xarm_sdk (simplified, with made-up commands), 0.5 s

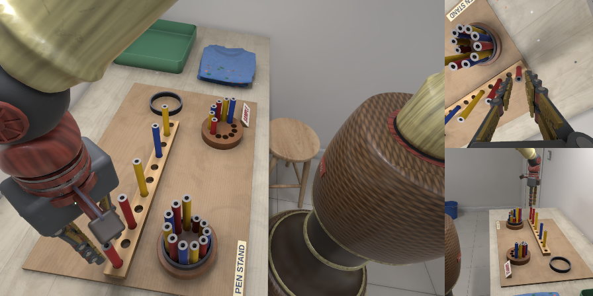R 607 390 151, 0 0 -100, 43 90 0, 26. Camera 435 506 553, 7 -65 -75, -97 -23 10
arm.set_servo_cartesian([607.2, 390.0, 151.3, -179.9, -0.2, 154.7])
arm.set_gripper_position(166)

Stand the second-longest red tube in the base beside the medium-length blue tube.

arm.set_servo_cartesian([608.7, 389.1, 118.4, -179.7, -0.3, 154.7])
arm.set_gripper_position(63)
